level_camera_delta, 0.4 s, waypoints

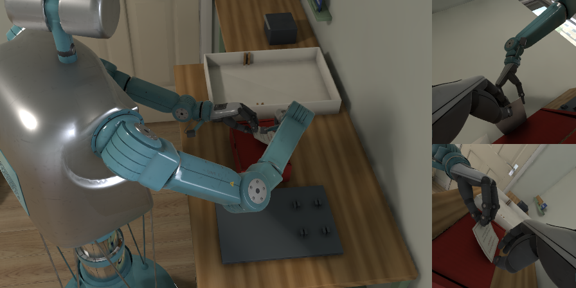R 206 1124 1081, -1 100 4, -1 -4 100, 16, tips 15 31 124, 21 63 125, 4 63 125. L 126 1117 1105, 78 57 -26, -60 80 -2, 0, tips 15 -40 124, 21 -52 125, 5 -50 125. Base. Camera 2049, 1 73 68, 100 -1 0

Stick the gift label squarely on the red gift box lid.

R490515529500501499501t500500500i500500500m500500500 L488523499499500508500t501491497i500504498m499504498 B500500500
